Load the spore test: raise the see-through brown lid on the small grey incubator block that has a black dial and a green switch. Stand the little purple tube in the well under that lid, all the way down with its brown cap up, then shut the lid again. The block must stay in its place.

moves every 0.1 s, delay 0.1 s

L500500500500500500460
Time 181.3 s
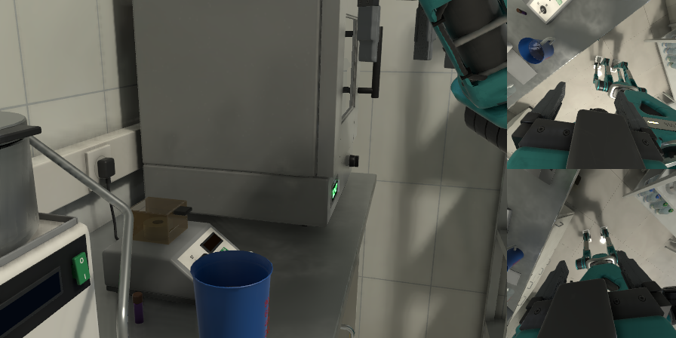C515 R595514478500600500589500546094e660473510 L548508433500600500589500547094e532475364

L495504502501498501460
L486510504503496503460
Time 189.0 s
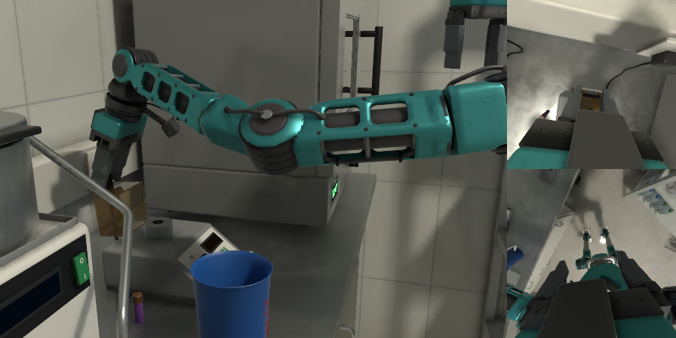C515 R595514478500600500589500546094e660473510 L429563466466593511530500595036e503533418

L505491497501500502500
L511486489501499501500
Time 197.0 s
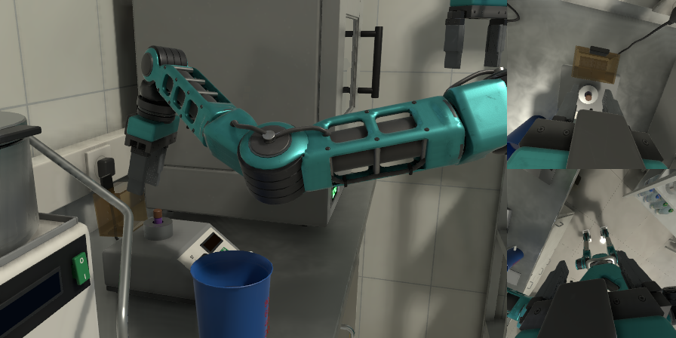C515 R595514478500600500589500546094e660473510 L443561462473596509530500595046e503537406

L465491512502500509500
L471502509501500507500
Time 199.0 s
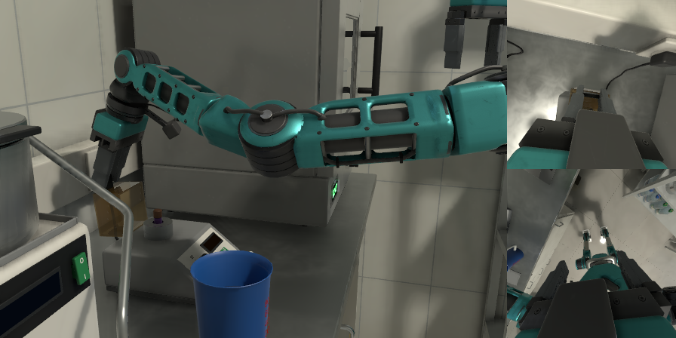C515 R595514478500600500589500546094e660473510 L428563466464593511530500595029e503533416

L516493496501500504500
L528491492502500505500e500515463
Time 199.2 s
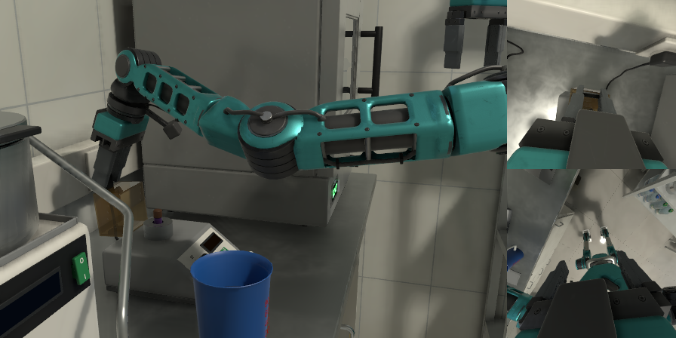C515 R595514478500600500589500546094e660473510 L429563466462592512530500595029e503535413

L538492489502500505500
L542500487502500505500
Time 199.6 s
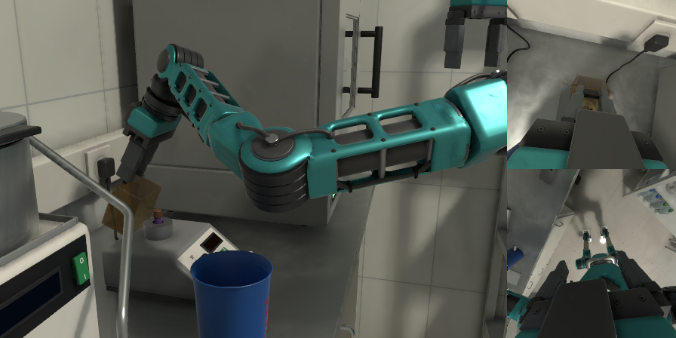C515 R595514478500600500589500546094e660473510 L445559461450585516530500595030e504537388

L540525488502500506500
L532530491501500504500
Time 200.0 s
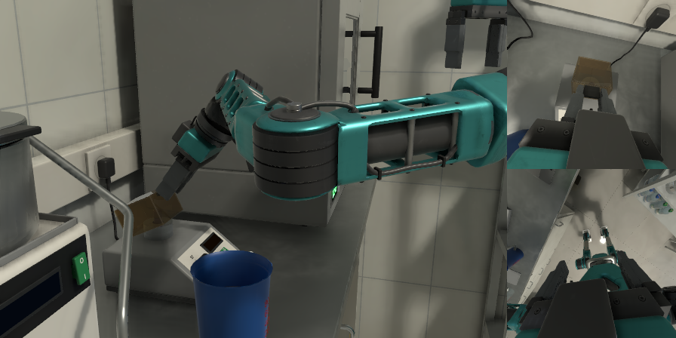C515 R596514478500600500589500546094e660473510 L460566457441578518530500596030e507528375

L509521498500500500500
L504517499
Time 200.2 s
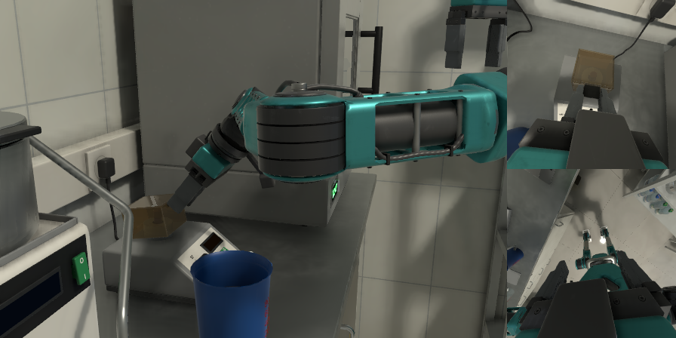C515 R595514478500600500589500546094e660473510 L464571455438576519530500595030e508523372

L501516500
L499515501
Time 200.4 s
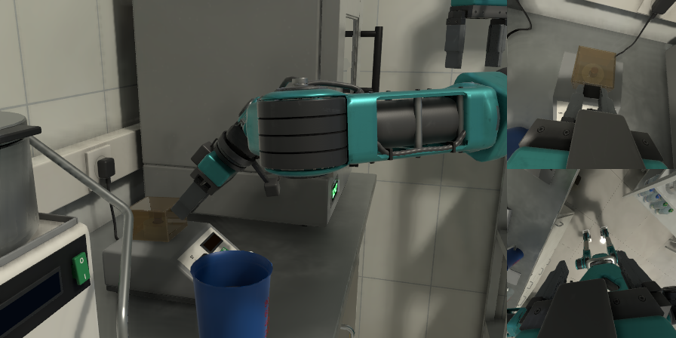C515 R596514478500600500589500546094e660473510 L465573455437575520530500596030e508523372

L498515501499500497500
L498512501
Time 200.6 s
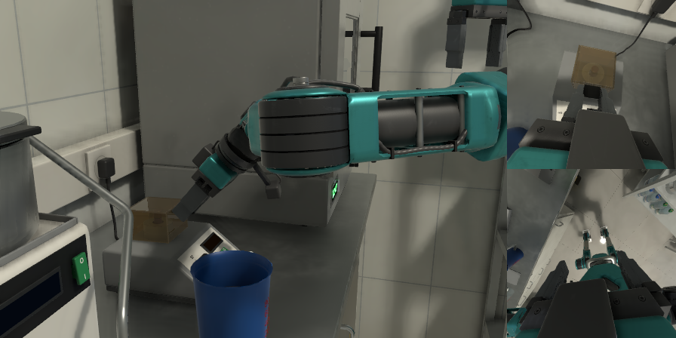C515 R596514478500600500589500546094e660473510 L465574455436575520530500596030e508523372

L497506501
L497504501
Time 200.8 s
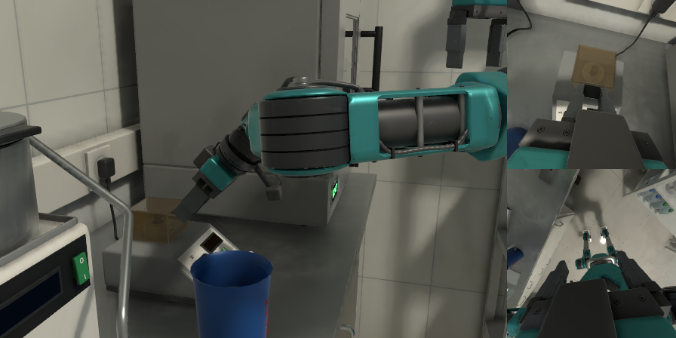C515 R596514478500600500589500546094e660473510 L465574455436575520530500596030e508522372

hold
hold
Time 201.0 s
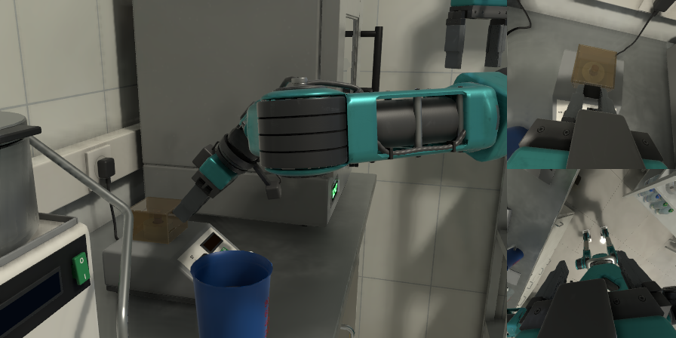C515 R595514478500600500589500546094e660473510 L465574455437575519530500596030e508522372

L499501501500500500500
hold
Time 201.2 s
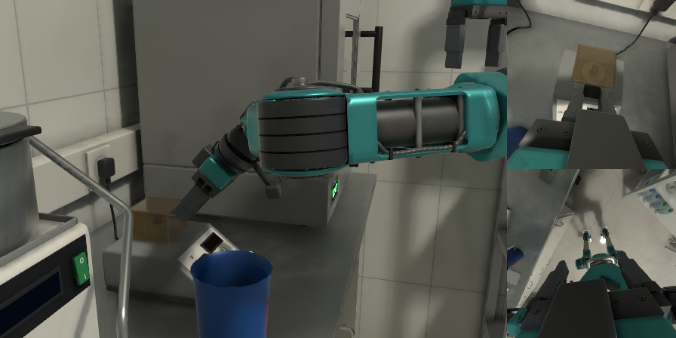C515 R595514478500600500589500546094e660473510 L465574455437575519530500596029e508522372

hold
hold
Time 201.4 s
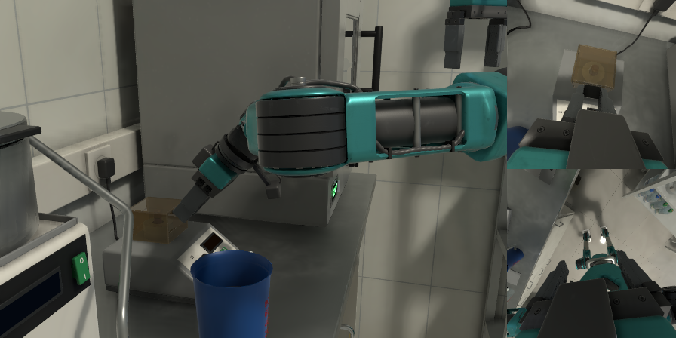C515 R595514478500600500589500546094e660473510 L465574455437575519530500596029e508522372

L500500500
hold
hold
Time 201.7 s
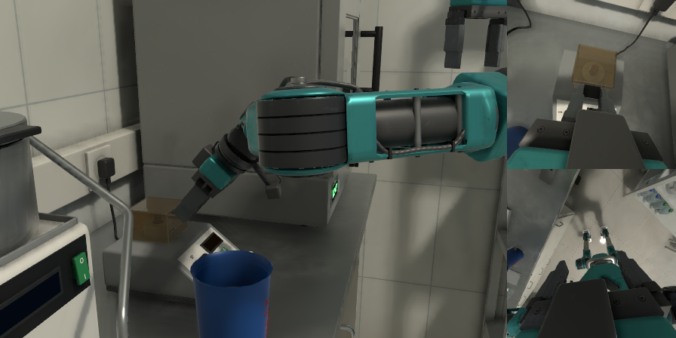C515 R595514478500600500589500546094e660473510 L465574455437575519530500596029e508522372

hold
L500500500500500500510
L500500500500500500508
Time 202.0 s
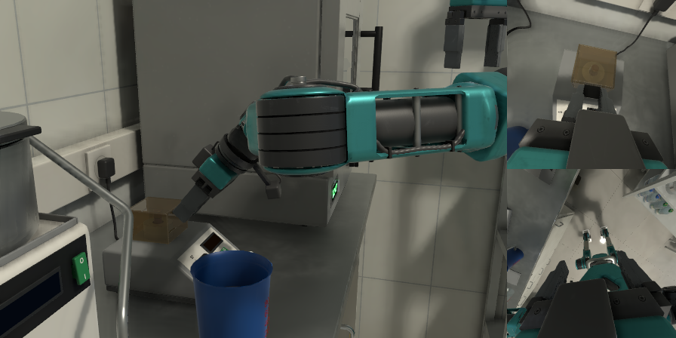C515 R595514478500600500589500546094e660473510 L465574455437575519530500596029e508522372

hold
hold
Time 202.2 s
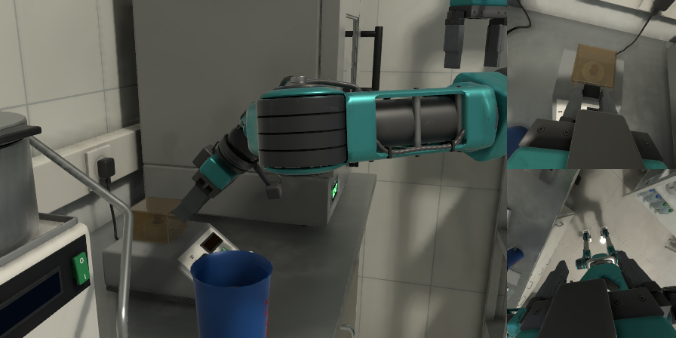C515 R595514478500600500589500546094e660473510 L466574455437576519530500595037e508522372

L499499500500500500540
L503494499500500499540
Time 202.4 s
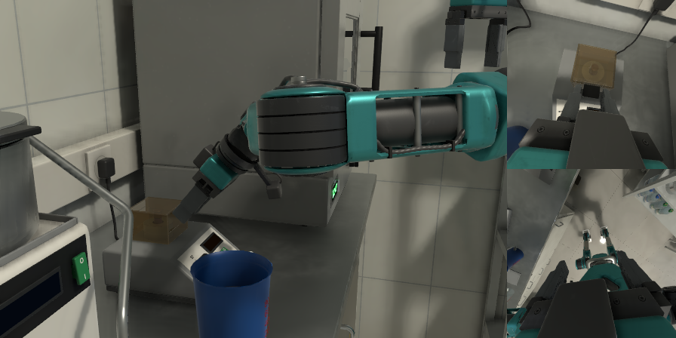C515 R595514478500600500589500546094e660473510 L466574455437576519530500595037e508522372

L508486497500500498540
L515473495500500499540
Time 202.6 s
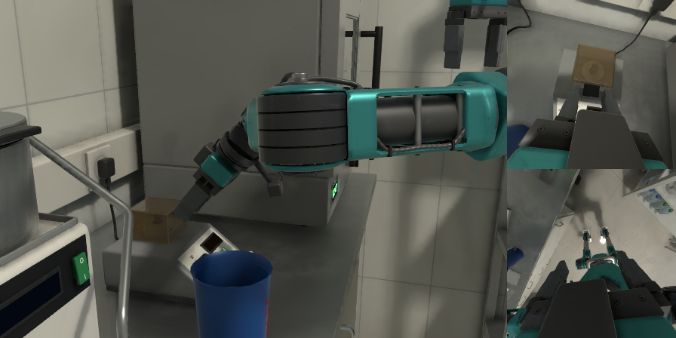C515 R595514478500600500589500546094e660473510 L467573455438576520530500595046e508521371

L521461494500500500540
L522455494499500500534
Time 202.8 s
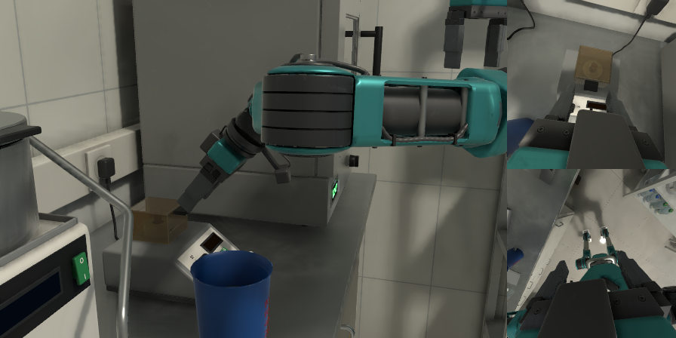C515 R595514478500600500589500546094e660473510 L471566453439576520530499595064e509517370

L519454494
L513463496500500500500
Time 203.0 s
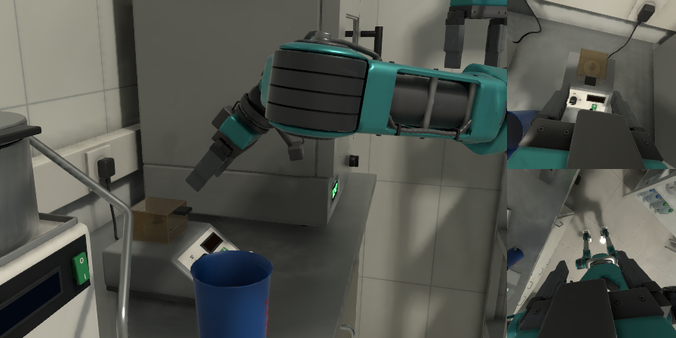C515 R595514478500600500589500546094e660473510 L476555452439577519530500595082e510512368

L508474497
L503486499
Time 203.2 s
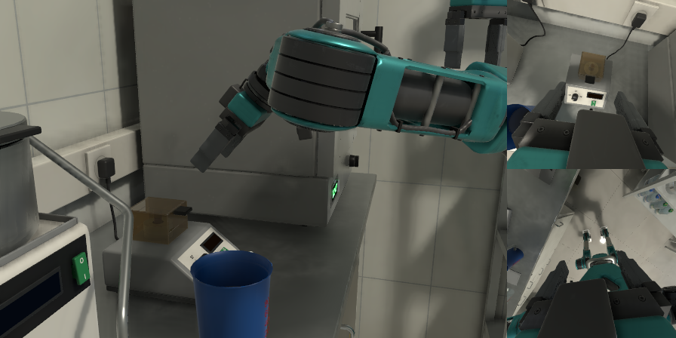C515 R595514478500600500589500546094e660473510 L478548451438576519530500595094e512509367

hold
L500500500
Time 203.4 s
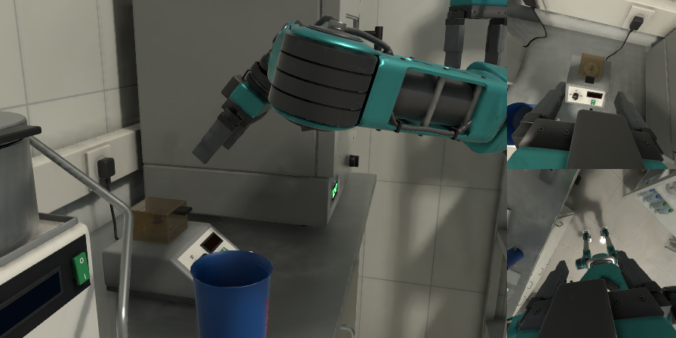C515 R595514478500600500589500546094e660473510 L479545451438576519530500595094e512509367

hold
hold
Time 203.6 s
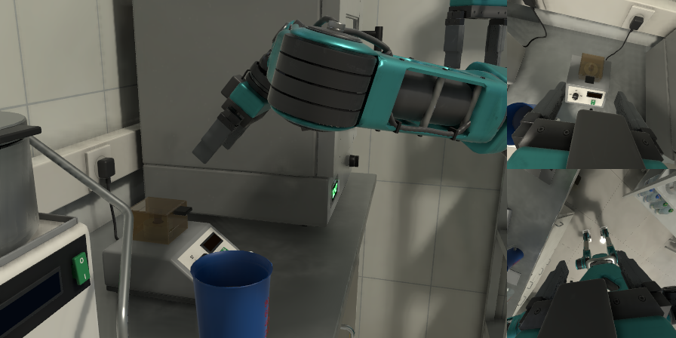C515 R595514478500600500589500546094e660473510 L479545451439576519530500595094e512509367

hold
hold
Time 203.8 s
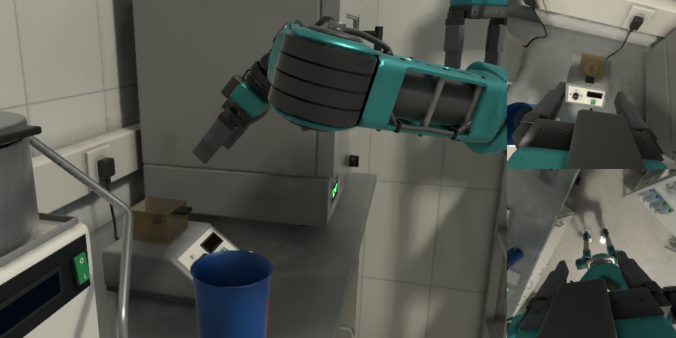C515 R595514478500600500589500546094e660473510 L479545451439576519530500595094e512509367

hold
hold
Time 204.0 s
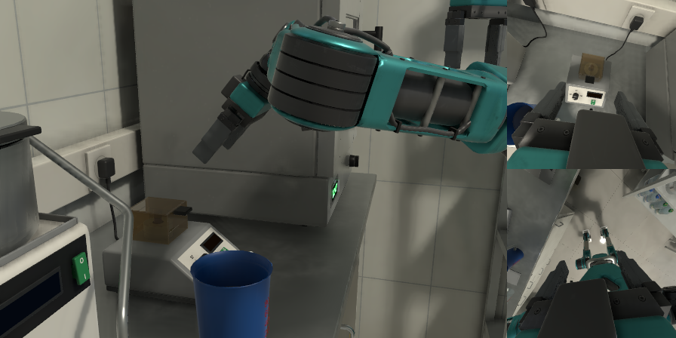C515 R595514478500600500589500546094e660473510 L479545451438576519530500595094e512509367

hold
hold
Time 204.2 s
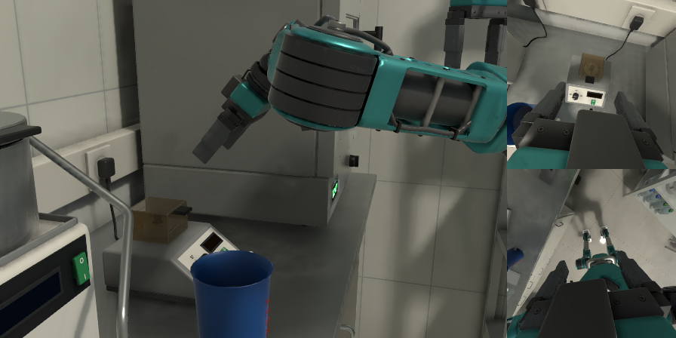C515 R595514478500600500589500546094e660473510 L479545451438576519530500595094e512509367

hold
hold
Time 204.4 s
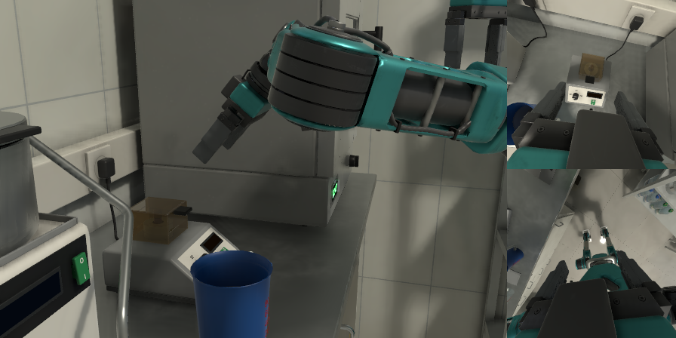C515 R595514478500600500589500546094e660473510 L479545451438576519530500595094e512509367

done
